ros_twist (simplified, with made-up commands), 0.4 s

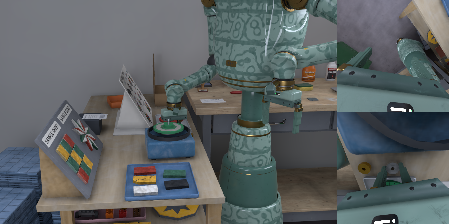R 287 -201 19, 1 0 -100, 95 -31 1, 33. L 281 373 221, 0 0 -100, 0 -100 0, 110. Base. Camera 1246 1111 622, -55 -78 -29, -81 58 -1

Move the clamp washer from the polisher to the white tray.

right_twist: {linear: {x: 0.000, y: 0.001, z: -0.015}, angular: {x: 0.00, y: 0.00, z: 0.00}}
right_gripper: {position: 0.053}
left_twist: {linear: {x: 0.000, y: 0.000, z: 0.000}, angular: {x: 0.00, y: 0.00, z: 0.00}}
left_gripper: {position: 0.110}
cmd_vel: {linear: {x: 0.000, y: 0.000}, angular: {z: 0.000}}
